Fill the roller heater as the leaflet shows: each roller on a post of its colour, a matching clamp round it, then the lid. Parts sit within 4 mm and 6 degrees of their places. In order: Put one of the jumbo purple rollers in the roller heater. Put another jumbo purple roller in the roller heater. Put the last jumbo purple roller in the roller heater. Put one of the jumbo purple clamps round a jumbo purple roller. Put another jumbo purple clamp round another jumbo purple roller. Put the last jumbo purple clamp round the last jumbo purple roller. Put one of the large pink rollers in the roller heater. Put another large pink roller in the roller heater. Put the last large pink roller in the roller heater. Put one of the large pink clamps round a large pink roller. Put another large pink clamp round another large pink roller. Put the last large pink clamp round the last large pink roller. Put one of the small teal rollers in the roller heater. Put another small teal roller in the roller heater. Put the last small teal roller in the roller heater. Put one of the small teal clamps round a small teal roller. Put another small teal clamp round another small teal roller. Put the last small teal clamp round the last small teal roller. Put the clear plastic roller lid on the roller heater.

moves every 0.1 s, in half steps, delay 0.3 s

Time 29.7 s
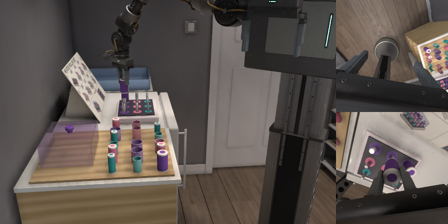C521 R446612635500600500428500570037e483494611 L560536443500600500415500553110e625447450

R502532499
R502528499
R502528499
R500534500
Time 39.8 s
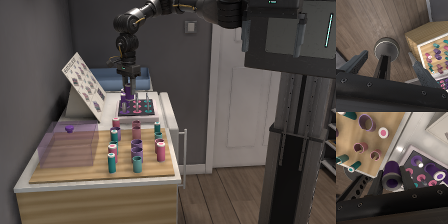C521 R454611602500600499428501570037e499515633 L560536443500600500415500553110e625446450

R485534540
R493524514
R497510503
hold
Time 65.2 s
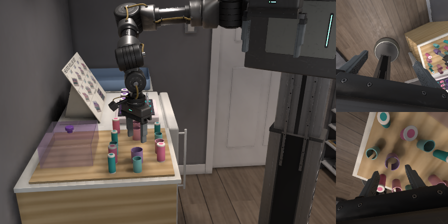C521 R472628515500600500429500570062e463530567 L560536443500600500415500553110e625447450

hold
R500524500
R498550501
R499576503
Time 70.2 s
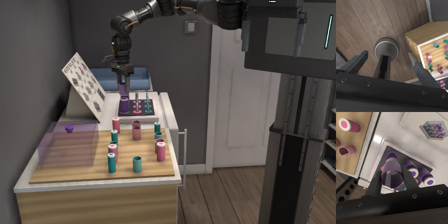C521 R448616618500600500428500570045e499518634 L560536443500600500415500553110e625447450

R500528500
R499540498
R502554499
R500562500
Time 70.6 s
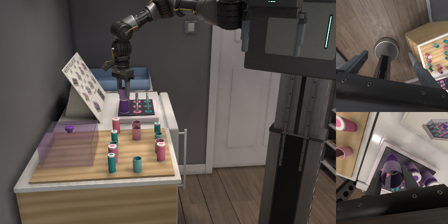C521 R447622618500600500428500570045e497519632 L560536443500600500415500553110e625447450

R500562500
R500548500
R500532500
R502514499
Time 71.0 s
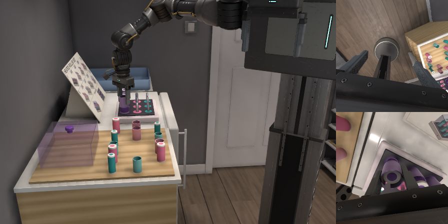C521 R447634618500600500428500570045e493523629 L560536443500600500415500553110e625447450

R502504499
hold
hold
hold
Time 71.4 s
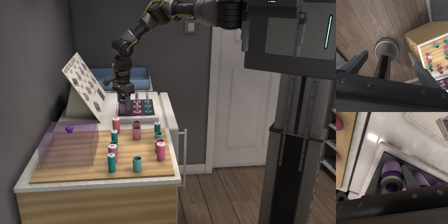C521 R447638617500600500428500570045e491525627 L560536443500600500415500553110e625447450

R500500500500500500517
hold
hold
hold
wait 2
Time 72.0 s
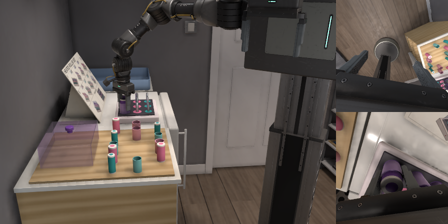C521 R447638618500600500428500570060e491525627 L560536443500600500415500553110e625447450

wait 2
R502478499
R502454499
R501424497e528478529
R500412489500500500487
R498422460
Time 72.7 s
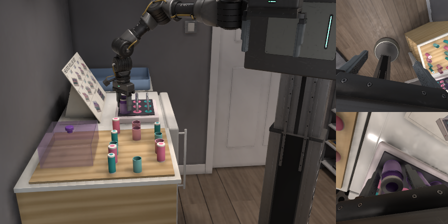C521 R447636617500600500428500570062e493523629 L560536443500600500415500553110e625447450

R495448428
R492480401
R489502391
R489514391
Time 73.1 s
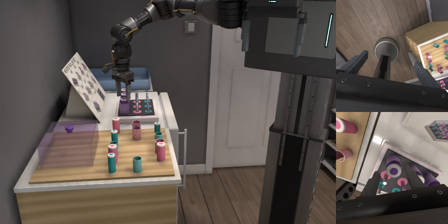C521 R447620613499600500429500570049e496519631 L560536444500600500415500553110e625447450

R491518395
R494524402
R495530415
R496532441
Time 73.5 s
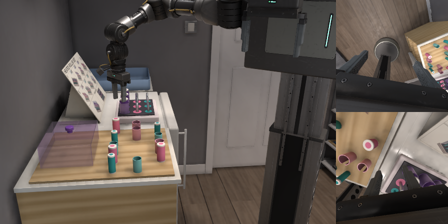C521 R445621592500600500429500570049e487521622 L560536443500600500415500553110e625447450

R498530466
R499520487
R501508497
hold
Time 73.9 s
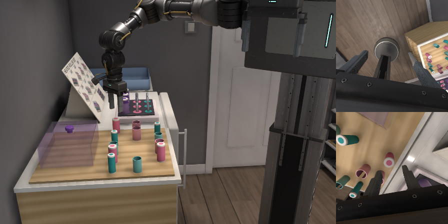C521 R444627577500600500429500570049e479523613 L560536443500600500415500553110e625447450

hold
hold
hold
R500522500
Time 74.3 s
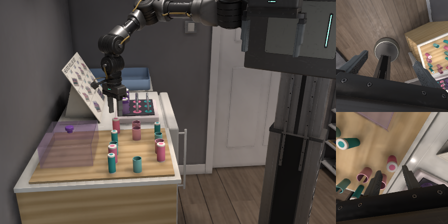C521 R444628576500600500429500570049e479524612 L560536443500600500415500553110e625447450

R500544500
R500564500
R497566499
R500556500
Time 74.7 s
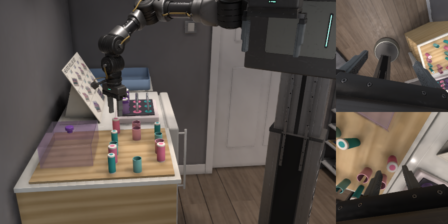C521 R444631576500600500429500570049e478524610 L560536443500600500415500553110e625447450

R502536499500500500460
R501518502500500500460
R500508500500500500460
R500502500500500500463
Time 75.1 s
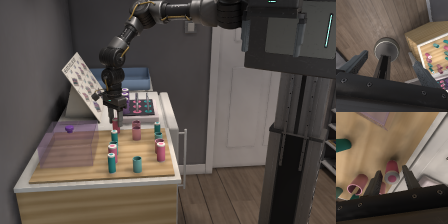C521 R443643576500600500428500570049e474527604 L560536443500600500415500553110e625447450

hold
hold
hold
hold
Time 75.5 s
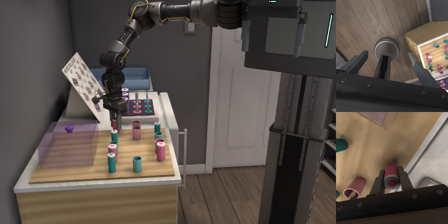C521 R443645576500600500428500570030e474528603 L560536443500600500415500553110e625447450

R500478500
R500450500
R500418500
R503396501e534482553
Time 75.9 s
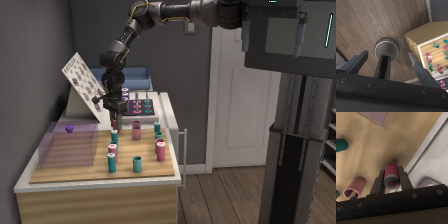C521 R443643576500600500428500570030e474527604 L560536443500600500415500553110e625447450

R504386505500500500500e535484555
R505390515e535490550
R509412546
R515438579e551480561
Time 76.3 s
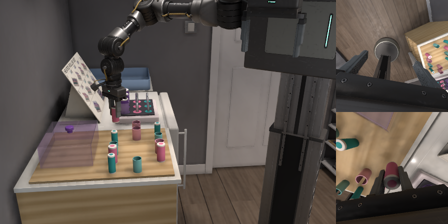C521 R443625576500600500428500570030e480524614 L560536443500600500415500553110e625447450

R522468604e555464561
R522484615e555460555
R522494615e555468550
R521498613e556482548
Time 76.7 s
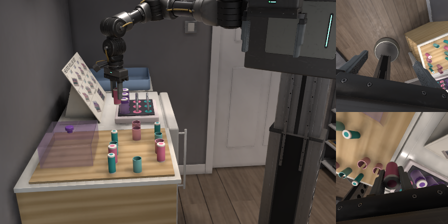C521 R447611592500600500428500570030e489519625 L560536443500600500415500553110e625447450

R521498613
R521500613
R522500615
R522500615
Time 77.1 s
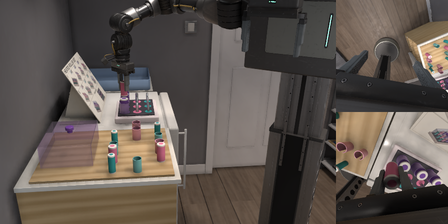C521 R451611615500600500428501570030e500515634 L560536443500600500415500553110e625447450

R522498615
R523500612e533498520
R522508606
R518518595
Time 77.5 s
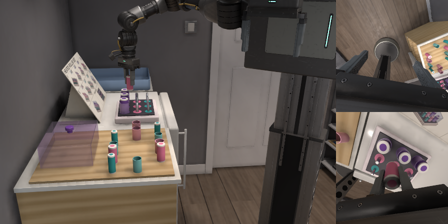C521 R455611635500600499428501570030e508511639 L560536443500600500415500553110e625447450

R511526565
R506530534
R503522512
hold
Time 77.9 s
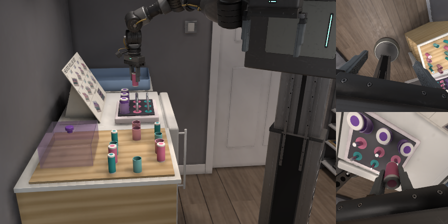C521 R459614653500600499428501570030e511513641 L560536443500600500415500553110e625447450

hold
hold
hold
R500500500
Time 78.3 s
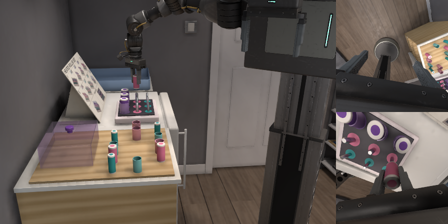C521 R459617655500600500428500570030e511515641 L560536443500600500415500553110e625447450

R500502500
R500514500
R500526500
R500530500
R500528500
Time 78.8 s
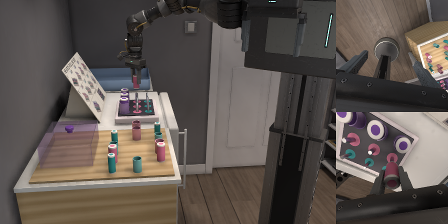C521 R459617655500600500429500570030e510516641 L560536443500600500415500553110e625447450

R501528502
R501530502
R502544499
R501556497
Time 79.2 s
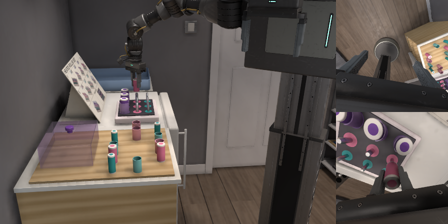C521 R459623655500600500429500570030e509520640 L560536443500600500415500553110e625447450

R499552498
R498536501
R500518500
hold
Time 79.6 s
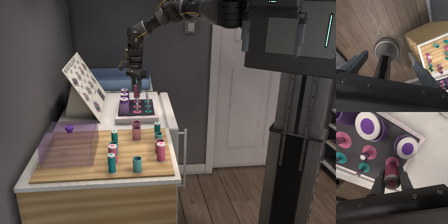C521 R459633655500600500429500570030e507527639 L560536443500600500415500553110e625447450

hold
hold
hold
R500502500500500500518
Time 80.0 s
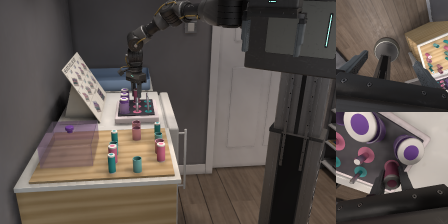C521 R459636655500600500429500570030e506528638 L560536443500600500415500553110e625447450

hold
hold
hold
hold
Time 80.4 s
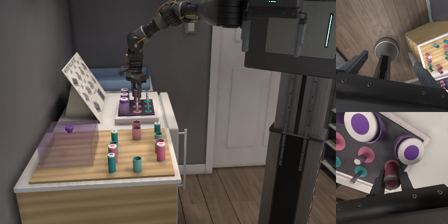C521 R459636655500600500429500570031e506528638 L560536443500600500415500553110e625447450

hold
hold
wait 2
R500472500
R501442497
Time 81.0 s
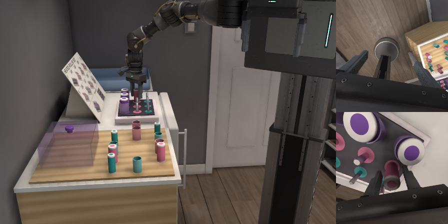C521 R459636655500600500429500570048e506528638 L560536443500600500415500553110e625447450

R508416483
R514410461
R521430428
R528464398
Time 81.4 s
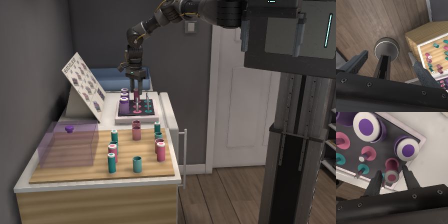C521 R459627654500600500429500570048e509521640 L560536443500600500415500553110e625447450

R530490380
R530502378e506510504
R530506378e496514500
R531506377e483518492
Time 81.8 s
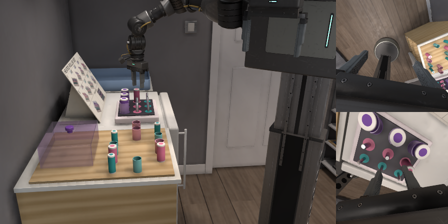C521 R465618633500600500428500570048e514514643 L560536443500600500415500553110e625447450

R534504378
R533504376
R533504376
R532506379
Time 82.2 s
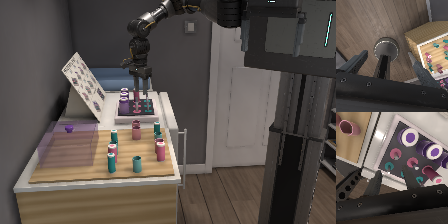C521 R470619612500600500429500570048e512517642 L560536443500600500415500553110e625447450

R533506381e433520453
R533506381e426522441
R531504377e418522427
R532504379
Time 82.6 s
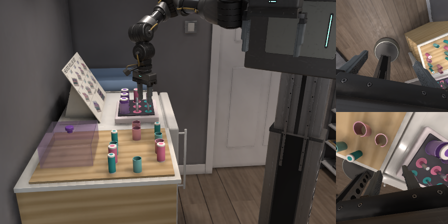C521 R476620588500600500429500570048e500520634 L560536443500600500415500553110e625447450

R531504377
R532506379
R532506379
R532504379
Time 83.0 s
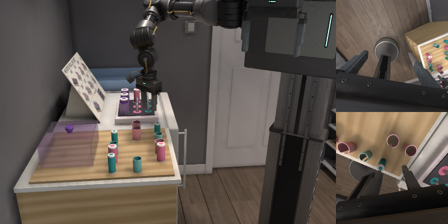C521 R482621564500600500429500570048e483523618 L560536443500600500415500553110e625447450

R534504378
R532506379
R532510383
R530518393e479516367
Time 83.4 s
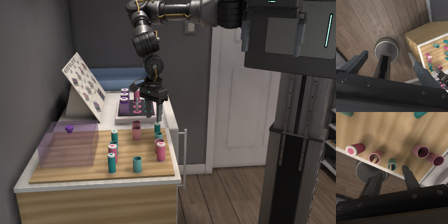C521 R488622540500600500429500570048e468527591 L560536443500600500415500553110e625447450

R521526423e490512402
R512532453
R505522482
hold
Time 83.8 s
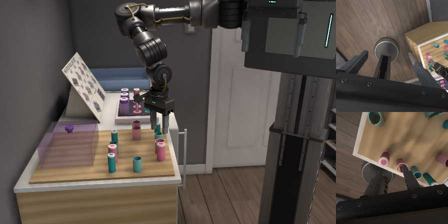C521 R493625519500600500429500570048e463530565 L560536443500600500415500553110e625447450

hold
hold
hold
R501522502
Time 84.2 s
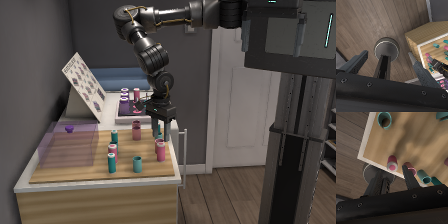C521 R493628517500600500429500570048e463531562 L560536443500600500415500553110e625447450

R499544503
R500564504
R500568500
R500556500
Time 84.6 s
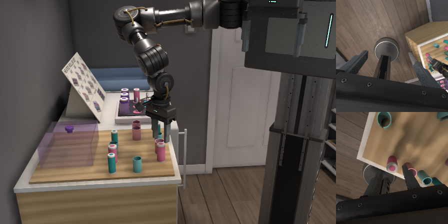C521 R494632517500600500429500570048e463534561 L560536443500600500415500553110e625447450

R500536500498500501460
R502518499498500501460
R502510499500500500460
R500504500500500500470
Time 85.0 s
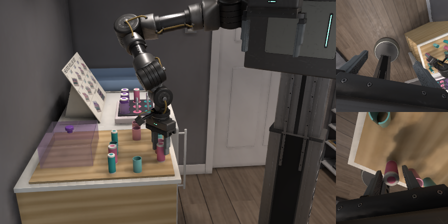C521 R493643517500600500429500570044e464540560 L560536443500600500415500553110e625447450

hold
hold
hold
hold
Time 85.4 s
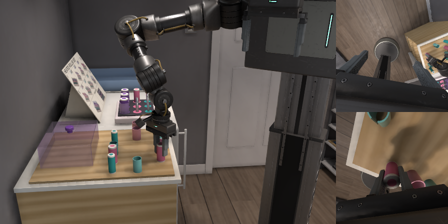C521 R493644517500600500429500570030e465541560 L560536443500600500415500553110e625447450

R500478500
R500448500
R500410500e492448512
R502390504e492438517
R500382511e494436527
